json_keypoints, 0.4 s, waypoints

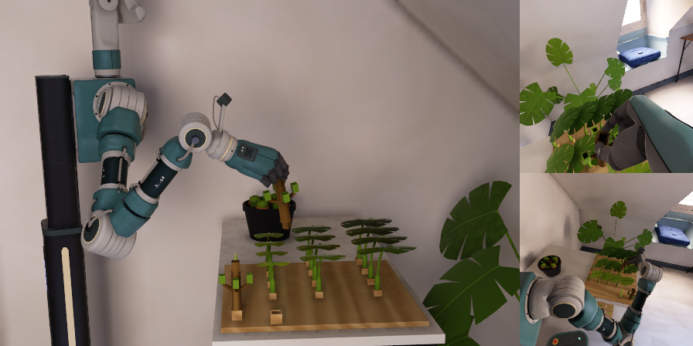R 346 -477 316, 61 48 -64, 62 -79 0, 7, tips 15 31 124, 15 62 125, 7 45 63, -10 42 56, -22 42 51. Base. Camera -196 -1810 594, 35 92 -19, 93 -36 -2
{"arm": {"points": [272.8, -534.4, 392.6, 337.2, -466.5, 316.2, 354.2, -488.0, 316.3], "thumb": [14.9, 31.0, 124.0], "index": [15.3, 62.3, 125.4], "middle": [6.7, 44.6, 62.7], "ring": [-10.4, 42.4, 56.0], "little": [-22.0, 41.8, 51.1]}, "base": [0.0, 0.0, 0.000]}

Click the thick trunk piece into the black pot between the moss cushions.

{"arm": {"points": [365.1, -428.7, 378.4, 403.6, -341.9, 304.4, 420.9, -351.8, 304.5], "thumb": [15.2, 39.3, 122.0], "index": [16.3, 54.4, 123.3], "middle": [6.6, 44.6, 62.6], "ring": [-10.6, 42.7, 55.7], "little": [-21.6, 41.8, 51.1]}, "base": [0.1, -0.2, 0.000]}
